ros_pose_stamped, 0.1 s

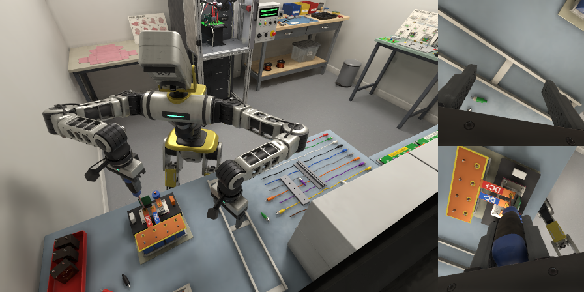R 432 -54 238, 0 0 -100, -31 -95 0, 29. L 450 260 167, 0 0 -100, -62 -79 0, 86. Base. Camera 795 281 807, -72 -10 -69, -15 99 0
right_pose: {position: {x: 0.4324, y: -0.0541, z: 0.2378}, orientation: {x: -0.987, y: 0.159, z: -0.001, w: 0.000}}
right_gripper: {position: 0.0290}
left_pose: {position: {x: 0.4500, y: 0.2605, z: 0.1673}, orientation: {x: 0.945, y: -0.327, z: 0.001, w: 0.002}}
left_gripper: {position: 0.0860}
base: {forward: 0.0000, left: 0.0000, turn_left: 0.000}

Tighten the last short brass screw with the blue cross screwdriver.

right_pose: {position: {x: 0.4324, y: -0.0543, z: 0.2341}, orientation: {x: -1.000, y: -0.023, z: 0.000, w: -0.001}}
right_gripper: {position: 0.0004}
left_pose: {position: {x: 0.4501, y: 0.2603, z: 0.1675}, orientation: {x: 0.945, y: -0.327, z: 0.001, w: 0.002}}
